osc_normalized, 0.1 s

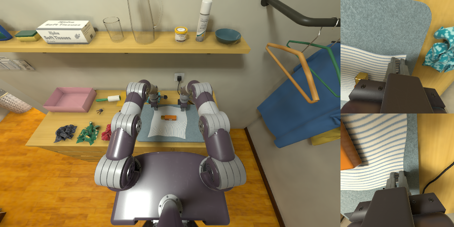R 567 -104 925, 1 0 -100, 100 -3 1, 12. L 575 123 925, 0 0 -100, 100 -4 0, 13. Base. Head 0 57. Camera 13 0 1722, 54 0 -84, 0 -100 0

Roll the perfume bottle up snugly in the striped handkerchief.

[-0.006, 0.000, -0.005, 0.000, 0.000, 0.000, 0.81, -0.006, 0.000, 0.000, 0.000, 0.000, 0.000, 0.80, 0.000, 0.000, 0.000, 0.000, 0.000]
